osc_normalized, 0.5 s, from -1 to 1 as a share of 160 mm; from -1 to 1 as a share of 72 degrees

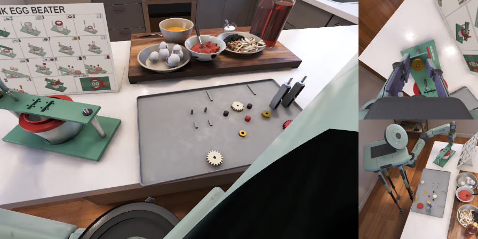R 791 127 150, 0 0 -100, 31 -95 0, 39. Base. Head -40 50. Camera 215 -49 423, 49 -41 -77, -64 -76 0

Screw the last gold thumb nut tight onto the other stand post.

[-0.162, -0.213, 0.246, -0.001, 0.000, 0.080, 0.31, 0.000, 0.000, 0.000, 0.000, 0.000]
